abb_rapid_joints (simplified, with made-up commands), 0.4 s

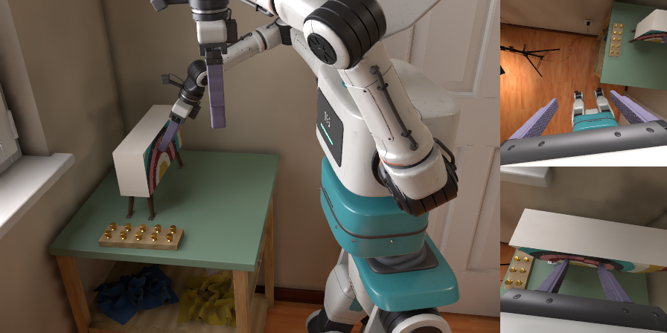R joints -36 108 21 102 79 -48 46, 526 -492 955, 48 -13 -87, -27 -96 0, 70. L joints 152 9 -114 75 -29 99 -123, 372 28 1275, 0 0 -100, 0 -100 0, 128. Torso joints 378. Base. Camera 386 891 1630, -7 -87 -49, -99 10 -4
T_ROB_R: MoveAbsJ [-36.5,108.5,20.8,102.1,79.2,-47.7,46.4], v10, fine, tool0;
T_ROB_R: g_MoveTo 70.1;
T_ROB_L: MoveAbsJ [151.7,8.6,-114.5,74.9,-29.5,98.7,-122.8], v10, fine, tool0;
T_ROB_L: g_MoveTo 128.0;
Set_torso [377.9];
Set_base [0.0,0.0,0.0];

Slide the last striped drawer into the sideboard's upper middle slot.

T_ROB_R: MoveAbsJ [-37.5,109.3,21.3,101.2,80.0,-46.8,46.1], v20, fine, tool0;
T_ROB_L: MoveAbsJ [151.6,8.6,-114.5,74.8,-29.4,98.7,-122.9], v10, fine, tool0;
